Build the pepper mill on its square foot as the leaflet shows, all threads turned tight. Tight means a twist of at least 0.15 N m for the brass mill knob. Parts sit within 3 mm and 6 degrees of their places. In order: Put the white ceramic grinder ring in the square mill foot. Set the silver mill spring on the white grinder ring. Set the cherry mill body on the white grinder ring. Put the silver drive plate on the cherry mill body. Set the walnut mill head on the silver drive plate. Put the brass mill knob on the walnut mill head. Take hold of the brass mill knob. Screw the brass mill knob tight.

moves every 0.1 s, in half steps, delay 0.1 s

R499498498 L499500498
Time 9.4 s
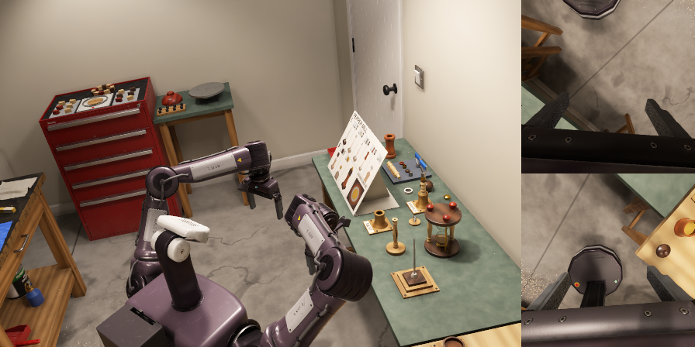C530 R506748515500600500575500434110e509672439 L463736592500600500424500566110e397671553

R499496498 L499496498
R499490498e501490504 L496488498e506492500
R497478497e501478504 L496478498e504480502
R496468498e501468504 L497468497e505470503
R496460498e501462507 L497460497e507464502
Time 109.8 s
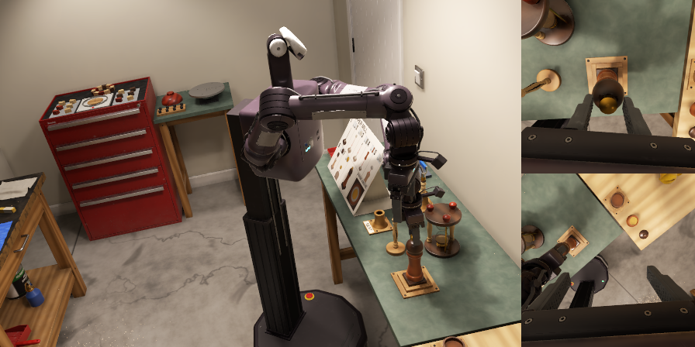C530 R559693515500600500451500413110e487621541 L577757559505600500508500400042e572668631

L498498504497400506500e493502493
L498500504500400500500e493504493
L496500504500400500500e496508496
L496498504500400500500e496506496
L497498506500400500500e493502493
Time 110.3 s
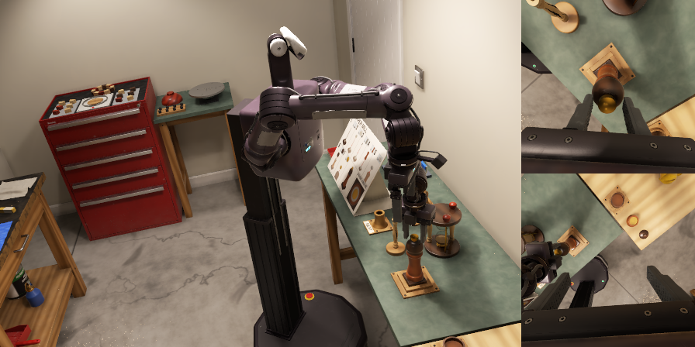C530 R559693515500600500451500413110e487621541 L577757558500600500581500442042e571667631

L499498506500400500500e493504493
L500500504500400500500e498506498
L500500504500400500500e493504493
L498498504500400500500e496508496
L498498504500400500500e498506498
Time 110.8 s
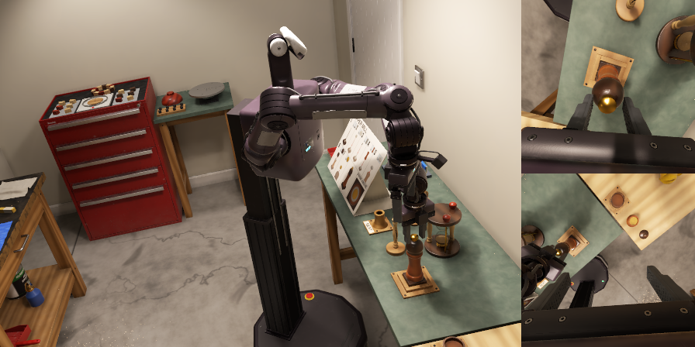C530 R559693516500600500451500413110e487621541 L577757559500600500591500542042e571667630

L499498506500400500500
L499498506500412500500
L500500504500430500473
L500500504500460500500
hold
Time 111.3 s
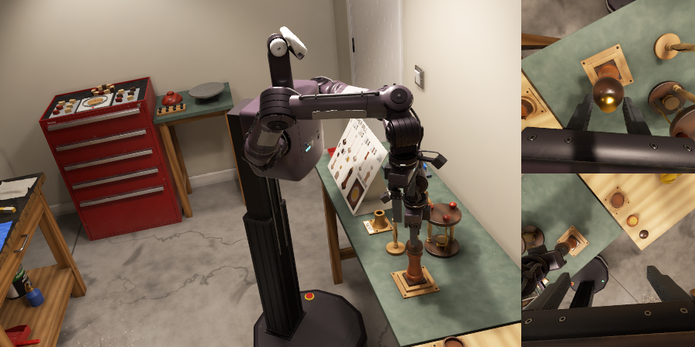C530 R559693515500600500451500413110e487621541 L577757559500600500534500594042e572670631

hold
hold
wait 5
L497496506
hold
L499496506
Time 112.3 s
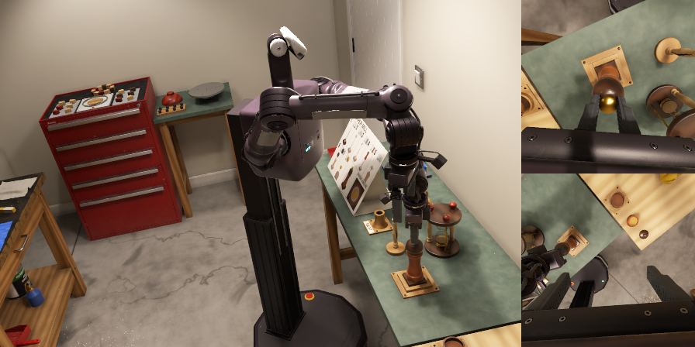C530 R559693515500600500451500413110e487621541 L577757559500600500532500595024e572671631

hold
hold
L497498506500530500500
L497498506500562500500e492484495
L497496506500582500500
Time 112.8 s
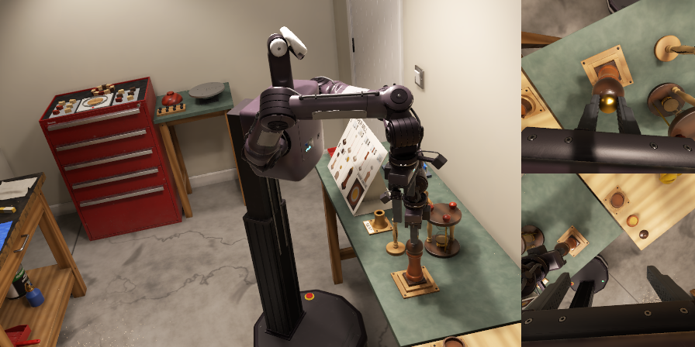C530 R559693515500600500451500413110e487621541 L577757559500600500541500591024e573670631

L499498506500596500500
L499498506500602500500
L500498504500602498500e483476490
L498498504500602498500
L499498506500602500500
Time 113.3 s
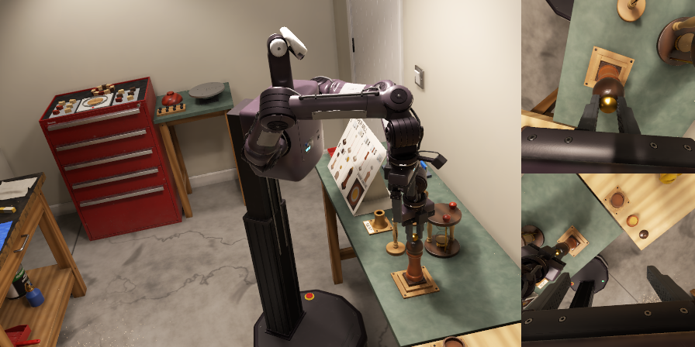C530 R559693515500600500451500413110e487621541 L577757559499600500594501534024e571664631

L499498506500604500500e490490495
L499498506500604500500e494500495
L498498504500602500500e495508493
L498498504500602500500e496508496
L497498506500604500500e494502495
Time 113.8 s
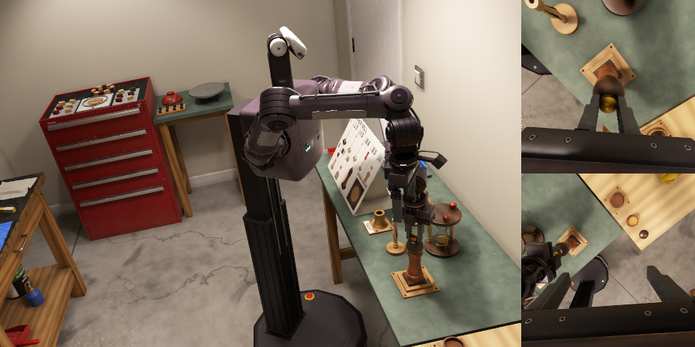C530 R559693515500600500451500413110e487621541 L577757559500600500574500433024e570661630

L499498506500604500500e493502493
L499498506500602500500e495506493
L497498506500602500500e495506493
L497498506500604500500e495506493
L499498506500604500500e495506493
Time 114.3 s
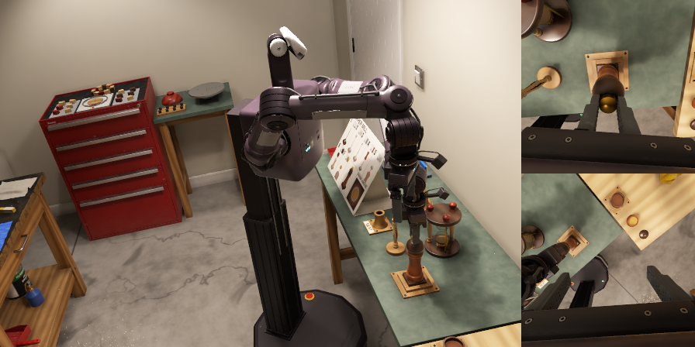C530 R559693515500600500451500413110e487621541 L577757559500600500486500401024e570660631

L499498506500602500500e495506493
L499498506502602500500e491506491
L500498504502604500500e489504491
L500498504500604500500e493504493
L499498506500604498500e496506496
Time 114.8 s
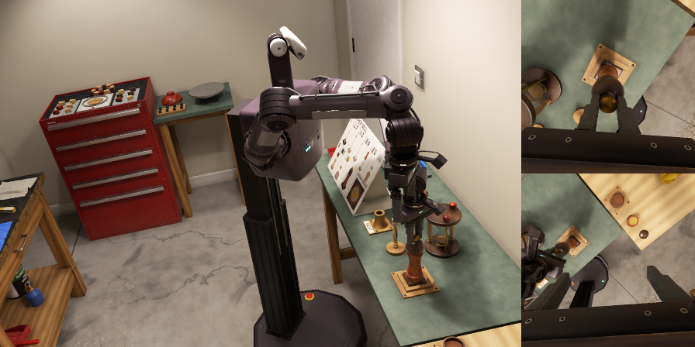C530 R559693515500600500451500413110e487621541 L577757559499600500409499458024e569660630

L498498504500602498500e494504495
L500498504500602500500e495508493
L500498504500604500500e494502495
L499498506500604500500e494500495
L497498506500604500500e496506496
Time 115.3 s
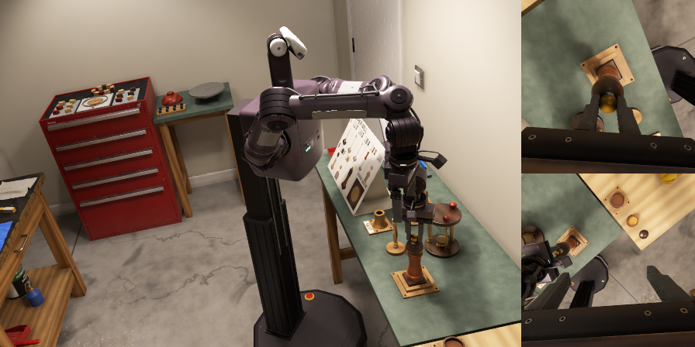C530 R559693515500600500451500413110e487621541 L577757559500600500415500552024e569660630

L498498504500602500500
L498498504500600500500
L497498506500590500500
L497498506500572500500
L499498506502540500500
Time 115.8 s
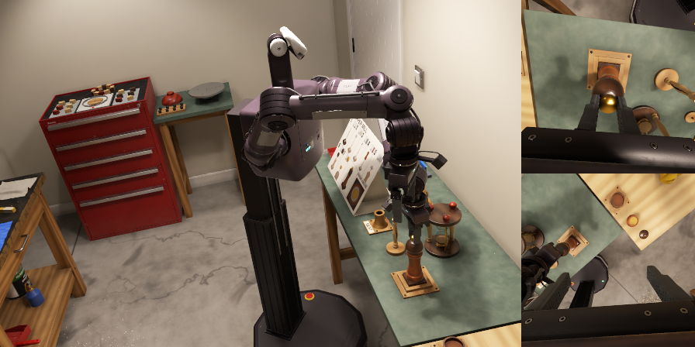C530 R559693515500600500451500413110e487621541 L577757559500600499492501600024e568656630

L499498506502514500500
hold
hold
L497498506502498500513
L497498506502494500500
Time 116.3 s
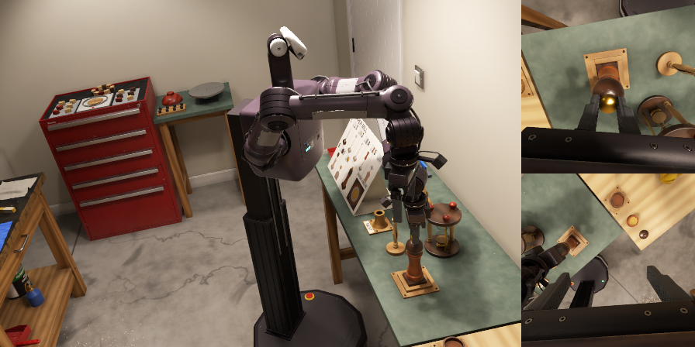C530 R559693515500600500451500413110e487621541 L577757559500600500511500599024e567655630

L497498506502470500500
L499498506502440500500
L500498504500414500500
L500498502500400500500
L500498504500394500500
